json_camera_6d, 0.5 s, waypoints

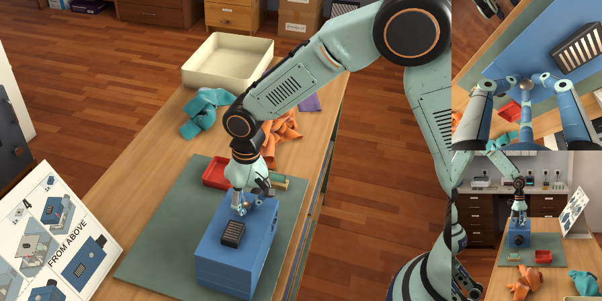R 48 126 995, 3 77 64, -100 2 2, 20, tips 0 -18 146, 16 8 147, -16 8 147. Base. Camera 1679, -2 -77 -64
{"arm": {"position": [0.048, 0.126, 0.995], "rotation": [-0.003, 0.638, -0.770, -0.999, 0.023, 0.023], "gripper": 0.020, "thumb": [0.000, -0.018, 0.146], "index": [0.016, 0.008, 0.147], "middle": [-0.016, 0.008, 0.147]}, "base": [0.000, 0.000, 0.000]}

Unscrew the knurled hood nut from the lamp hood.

{"arm": {"position": [0.046, 0.125, 0.994], "rotation": [0.892, 0.266, -0.367, -0.452, 0.581, -0.677], "gripper": 0.006, "thumb": [0.000, -0.006, 0.141], "index": [-0.001, -0.001, 0.138], "middle": [0.002, 0.002, 0.138]}, "base": [0.000, 0.000, 0.000]}
